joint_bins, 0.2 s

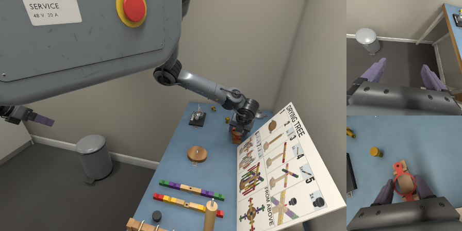R joints 33 15 144 90 14 -75 85, -13 -624 29, 28 -35 -89, -92 -36 -15, 57. L joints 36 33 -48 84 -61 -11 -138, 508 84 179, 13 -62 -77, -94 -33 11, 94. Torso joints 682. Camera -340 95 587, 64 -56 -53, -67 -74 -3

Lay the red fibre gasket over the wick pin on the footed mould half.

131 128 129 131 126 129 127 137 128 128 128 128 128 128 128 255 128
